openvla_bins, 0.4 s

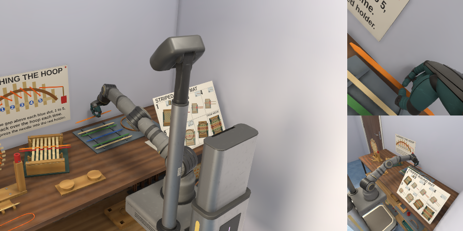R -408 4 1911, -9 88 47, -66 -41 63, 0, tips 15 28 90, 16 47 92, 5 35 53. Base. Camera 990, 8 -88 -46

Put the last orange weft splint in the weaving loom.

138 147 68 122 152 140 1 128 128 128 128 128 128 128 128 128 128 128 128
